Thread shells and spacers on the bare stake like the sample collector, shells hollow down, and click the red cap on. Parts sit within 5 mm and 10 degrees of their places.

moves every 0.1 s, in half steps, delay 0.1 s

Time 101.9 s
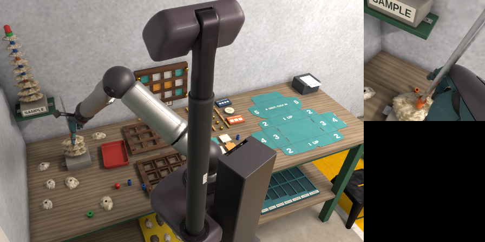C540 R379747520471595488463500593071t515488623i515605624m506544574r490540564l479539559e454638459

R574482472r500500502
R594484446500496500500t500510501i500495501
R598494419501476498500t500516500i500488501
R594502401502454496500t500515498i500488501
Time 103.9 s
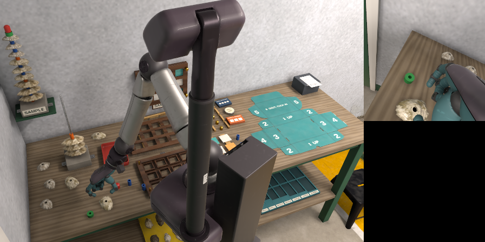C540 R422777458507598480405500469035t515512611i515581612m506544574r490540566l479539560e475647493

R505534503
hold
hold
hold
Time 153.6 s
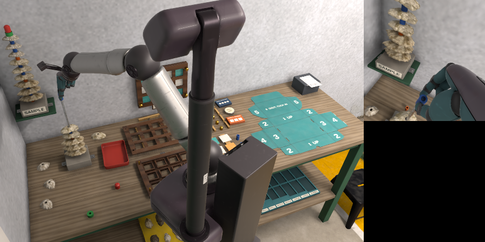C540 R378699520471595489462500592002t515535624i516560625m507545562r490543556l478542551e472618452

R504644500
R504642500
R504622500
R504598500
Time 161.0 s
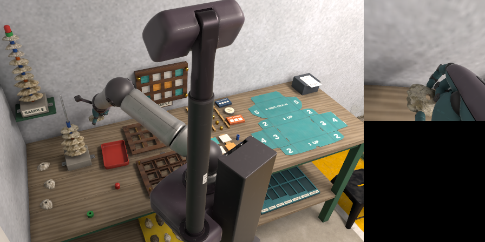C540 R395753561467595500499500600029t516517608i516577609m506545564r490542557l478542552e452652473

R504348469499492502500
R503348463
R497352456499494502500
R494354450499492502500
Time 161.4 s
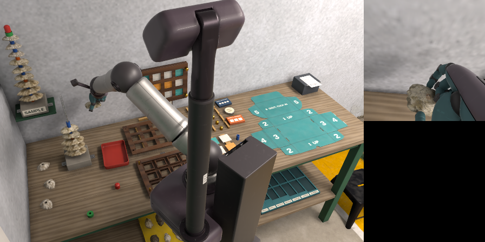C540 R395730556467594499496500600029t516517608i516577609m506545564r490542557l478542552e460636467

R487356445499492502500
R482360437499492502500
R475364429499492502500
R469372422499492502500
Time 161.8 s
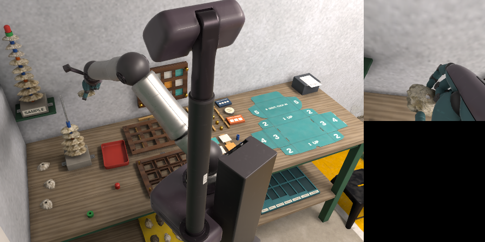C540 R392709546466594497492500600029t516517608i516577609m506545564r490542557l478542552e467625458

R461380413
R453394405499494502500
R444418396499492502500
R439446394
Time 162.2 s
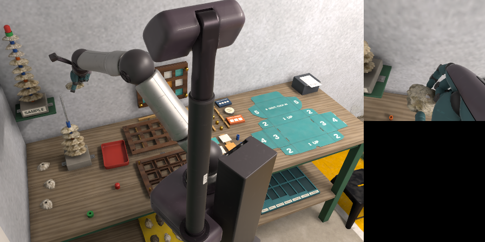C540 R385692533465594496488500599029t516517608i516577609m506545564r490542557l478542552e470619448

R448486412499494502500
R461520434
R478538462500496500500
R489540481
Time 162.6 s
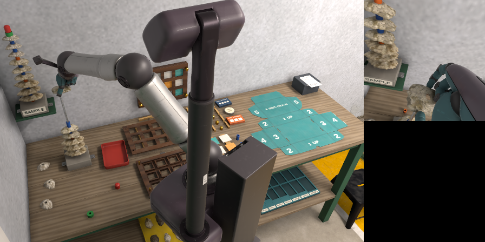C540 R377692521465593495486500599029t516517608i516577609m506545564r490542557l478542552e468619443

R497528492
hold
hold
hold
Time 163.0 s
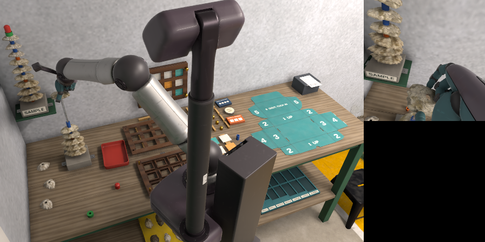C540 R377696520465593495485500599029t516517608i516577609m506545564r490542557l478542552e467620442

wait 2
R505502498
R505506498
R505508498
R503510499
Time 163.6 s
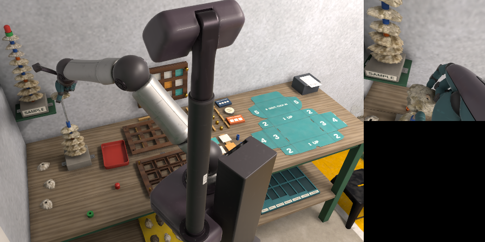C540 R377696520465594495485500599029t516517608i516577609m506545564r490542557l478542552e467620442

R503510499
R503510499
hold
hold
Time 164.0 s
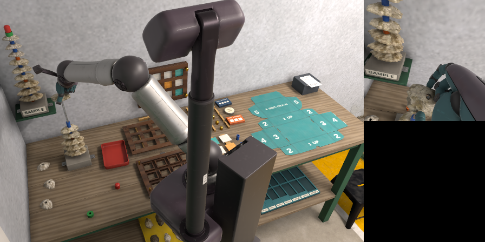C540 R377698519465593495485500599029t516517608i516577609m506545564r490542557l478542552e466620442

hold
hold
R504534500
R504568500
R504598500
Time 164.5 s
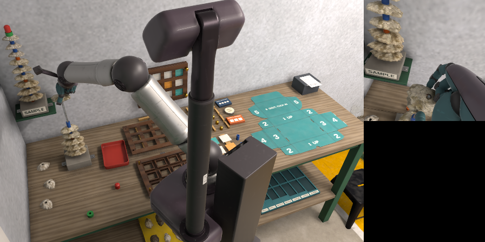C540 R377700519465593495485500599029t516517608i516577609m506545564r490542557l478542552e465622442

R502608501
R503612499
R504612500
R504600500
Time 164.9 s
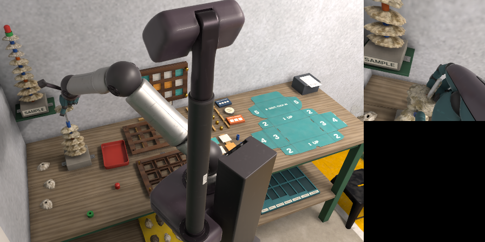C540 R377717520465594495485500599029t516517608i516577609m506545564r490542557l478542552e459628443

R504584500
R503560499
R503540499
hold
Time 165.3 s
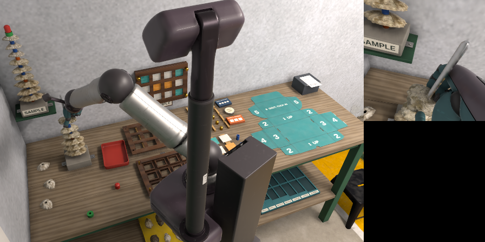C540 R377730520465594494485500599029t516517608i516577609m506545564r490542557l478542552e454633444

R504508500
hold
hold
hold
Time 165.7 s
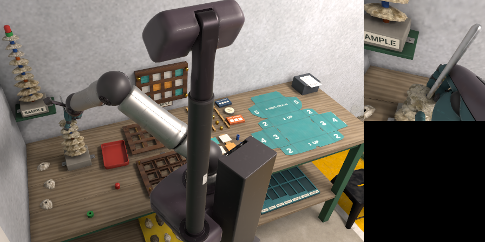C540 R377732519465593495485500599029t516517608i516577609m506545564r490542557l478542552e453634444

Rm500500499r500501499l500500499
R503498499t501509502i501494504
Rt502500510i499505513m500499503r500500501
Rt500486516i498524514m500500506r500500503l500499501
Rt499474512i498530508m500501508r500497505l501497503
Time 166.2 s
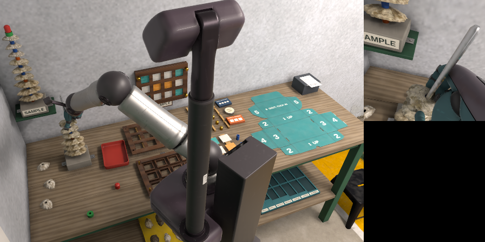C540 R377731520465593495485500599030t517517615i515580619m506544565r490543557l478542551e453634444

Rt497473505i501519502m500500506r500499504l501497506
Rt500484500m500499505r500499503l501498507
Rt500494499i501500500m500500502r500500502
Rt500498499m500500503r500500502
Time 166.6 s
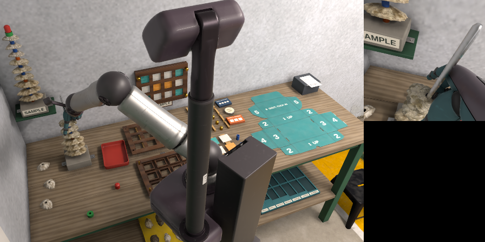C540 R377732519465593495485500599070t515490624i515605624m506544572r490541562l479539558e453634444

Ri500501500m500500503r500500502
Rr500500502
Rt500499500r500500502
hold
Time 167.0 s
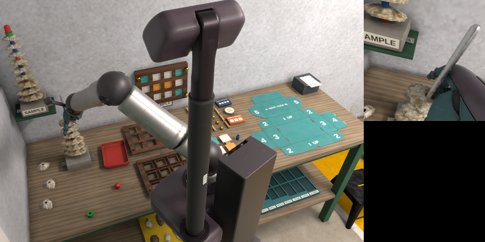C540 R377732519465594495485500599072t515488623i515606624m506544574r490541564l479539559e453634444

Rr500499501
Rr500499501
R513496502499498502500
R528486507499496502500m499500501
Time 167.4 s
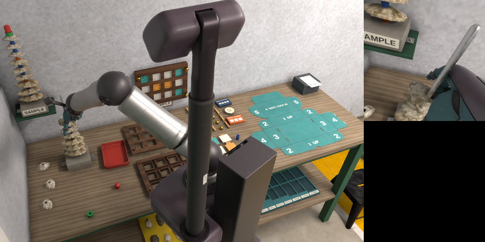C540 R377732519465593495485500599072t515488623i515606624m506544575r490540566l479539559e453633444

R547472517499488502500
R564454529500476500500
R575440542500466500500m500500499
R579428548500458500500m501500499
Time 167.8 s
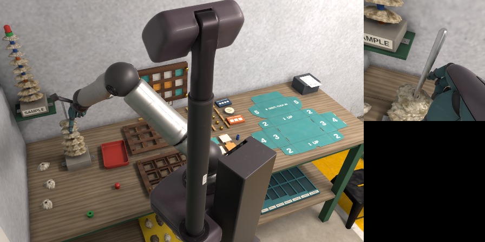C540 R385727523466593491475500597072t515488623i515606624m505544575r490540566l479539559e463626453

R584424546500456500500
R592426539500454500500
R592432530501458503500
R584442524501464503500
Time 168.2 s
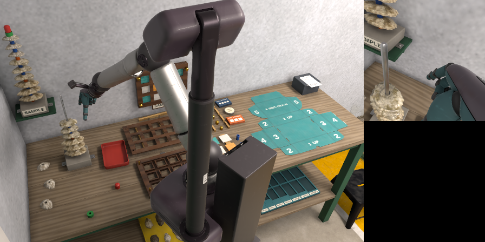C540 R398717529469594483454501589072t515488623i515606624m506544574r490540566l479539559e487618471

R564454519501476503500
R539472511
R520486505500494500500
hold
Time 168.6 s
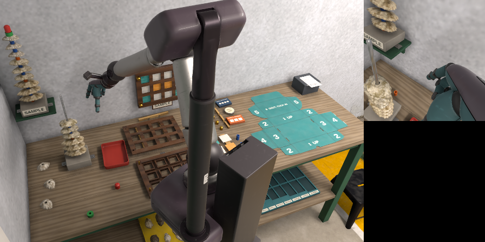C540 R406711531470593481445500584072t515488623i515606624m506544574r490540566l479539559e500617476

R503498499
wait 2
R503502499
R503510499e504512509
R503522499e504526509
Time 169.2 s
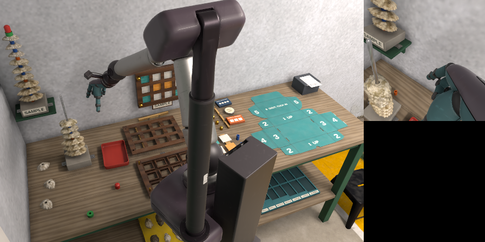C540 R406711531470593480445500583072t515488623i515606624m506544574r490540566l479539559e500617477

R503536499e505540507
R503550499e500552504
R501564498e497560505
R501566498e496562504
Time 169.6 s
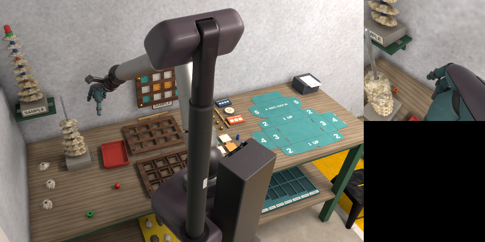C540 R406718531470593480445500583072t515488623i515606624m506544574r490540566l479539559e501624478

R501564498e496562503
R503558499e499560502
R504558497e499560502
R503558499e499560502
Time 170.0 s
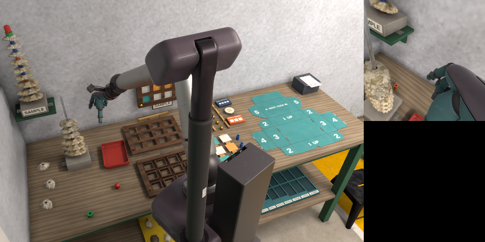C540 R406728531470593480445500583072t515488623i515606624m506544574r490540566l479539559e501633478

R503556499e500560500
R503556499e500560500
R503556499e500560500
R503558499e499560502
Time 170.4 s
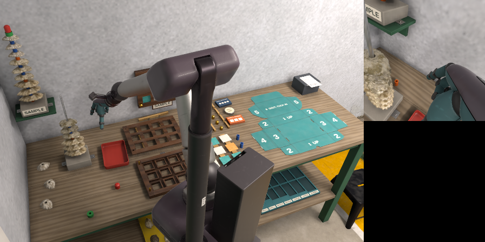C540 R406737531470593480445500583072t515488623i515606624m506544574r490540566l479539559e501642478

R503558499e497560501
R501556498e497560501
R501556498e498560499
R501556498e500560500
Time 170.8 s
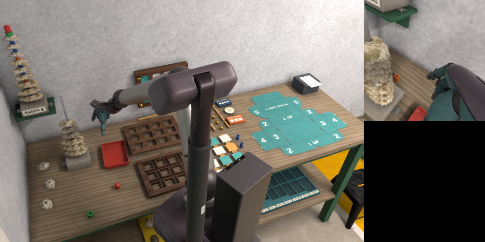C540 R406747531470593480445500583072t515488623i515606624m506544574r490540566l479539559e501651478

R503558499e499562502
R503556499e499560502
R503550499e501558498
R503540499e502550496
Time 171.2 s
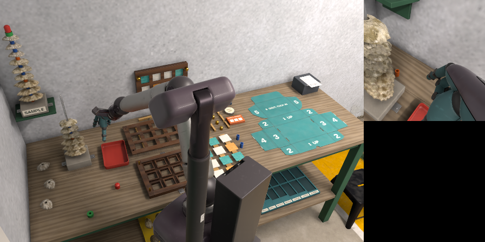C540 R406755531470593480445500583072t515488623i515606624m506544574r490540566l479539559e501660478

Re502536496
hold
hold
hold
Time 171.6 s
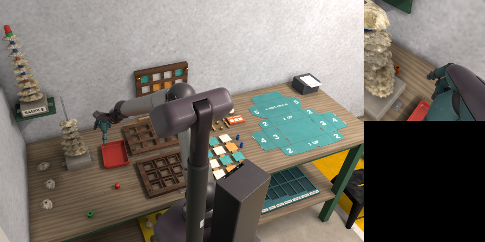C540 R406758531470593480445500583072t515488623i515606624m506544574r490540566l479539559e501665477

hold
R494488508t500508502i500493502
R482478518499498502500t500511502i500489502
R461474539496492503500t500511501i500488501
R439482555495484506500t500511500i500488500
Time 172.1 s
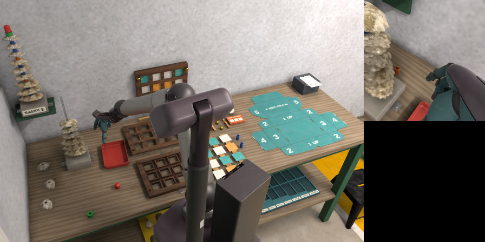C540 R404757533470593480444500583059t515496625i515597626m506544574r490540566l479539559e501666479

R421496568491476509500t500509499i500490499
R410510573489470513500t500510500i500489500
R403522568488466514500t500511500i500488500
R401534560488464516500t500511500i500488500
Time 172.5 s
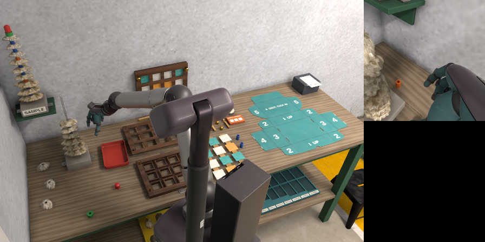C540 R392756542469591472434501575040t515508625i515583625m506544574r490540566l479539559e497681494

R400546544486464515500t500510500i500488500
R402558523486464515500t500509500i500495500
R415568496487466513500t500508500i500496500
R429572471487468513500t500503499i500494499m500500499
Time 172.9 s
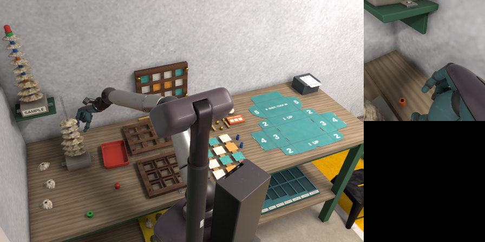C540 R376763548470586459421501561022t515520625i515571625m506544574r490540566l479539559e485706505

R453566461488472510500t500503500i500498500m499500500
R470556461489478508500t500505499i500495499
R485544468493486505500t501512498i501490498m500500497r500500498l500501498
R494534477t500501500i500501500m501500500r500500501l500500501
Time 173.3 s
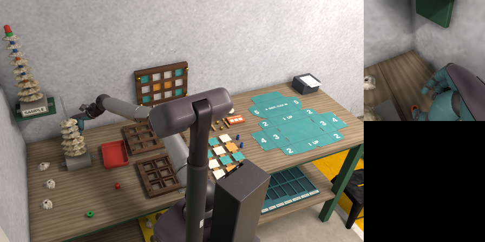C540 R369773543472582449412500548014t515526624i516566625m506543574r490540566l479539559e478719505

R500522487t499497501m500500501r500500501l500500501
R501512494t499494501m500500502
hold
hold
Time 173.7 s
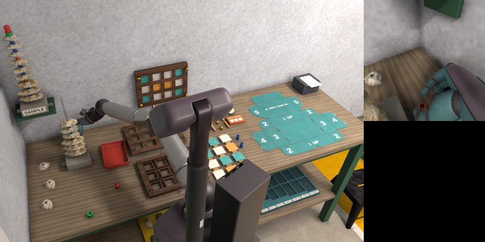C540 R368777541472581448412500547015t515526624i516568625m506543574r490540566l478539560e479720506

hold
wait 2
R504516500
R504534502t500501500i499501500
R505542503t501505499i500497499m500500499r500500499l500500499
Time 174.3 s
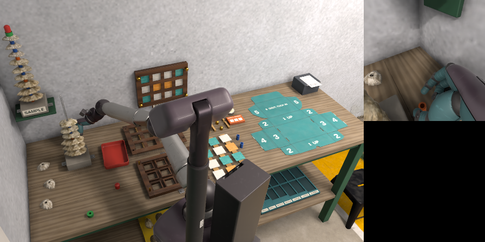C540 R368778541472581448412500547016t515525624i516568625m506543574r490540566l478539560e478722506

R504538502t500501500i499499500m499500500r500501500l501500500
R503522499t500504499i500497499m500500499r500500499
Rt501508498i501493498m500500497r500500497l500501498
Rt501512497i502489497l501500497
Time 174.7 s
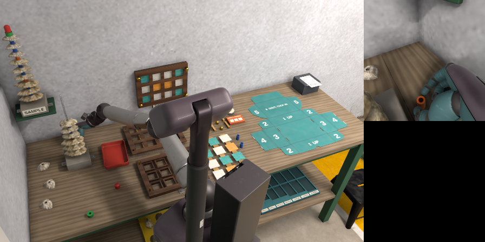C540 R368783541473581448412500547011t515528624i515566624m506543573r490540566l479539559e478724506

R503500499t500500501i500501501m500500502r500500501l500500501
Rt499493502i499507502m500500503
Rt500498501i500501501m500500502r500500501l500500501
Rt501508498i501492498m500500497r500500497l500500498
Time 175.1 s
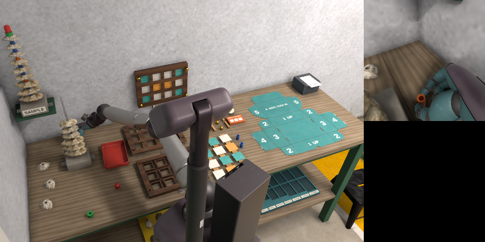C540 R368784541472581448412500547010t515530624i516566625m506543574r490540566l479539560e478725506

Rt501514496i501487496l501500497
Rt499502501i499499501m500500501r500500501l500500501
Rt499498501i499503501
Rt500503499i500497499m500501500r500501501l500501500
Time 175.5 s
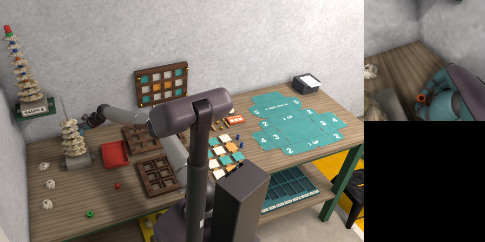C540 R368784541472581448412500547003t515534624i515562625m506543572r490540564l479539558e478724506

Rt501512496i502488496m500500497r500500497l501500497
Rt501513496l501500497
Rm500500497r500500497l500500498
Rt501511497m500500497r500500497l500500498
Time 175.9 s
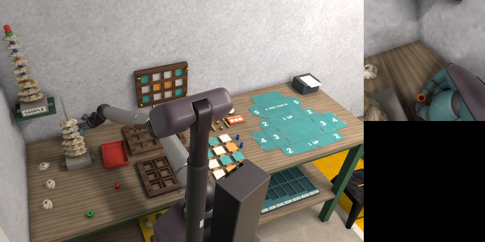C540 R368784541472581448412500547001t515536623i516561624m507543570r491540562l479539556e478725506

Rm500500497l500500498
Rm500500497r500500497l501501498
Rm500500497l500501498
hold
Rm500500497r499501498l500501498
R503494499
R504478500
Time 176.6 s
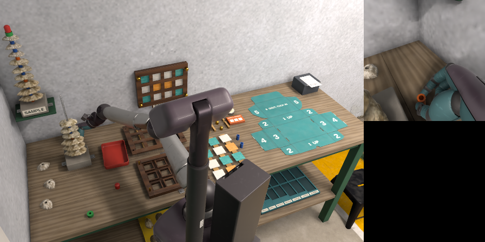C540 R368784541472581448412500547001t515536623i516561624m507544564r490541558l479541552e478724506

R505456503m500501499r500501499l500501499
R512424508500506500500
R521400512500514500500
R530378517500520500500m500501500r500502499
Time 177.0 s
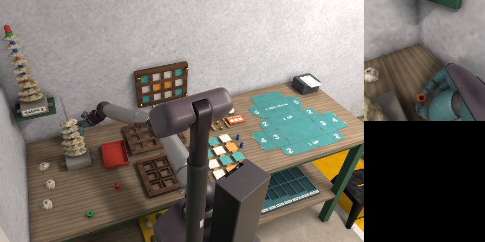C540 R369777542472581448412500548002t515536623i516561624m507544563r490542556l478542551e480718506

R536368518500524500500
R538362514500526500500
R538358510500528500500
R538358504500528500500
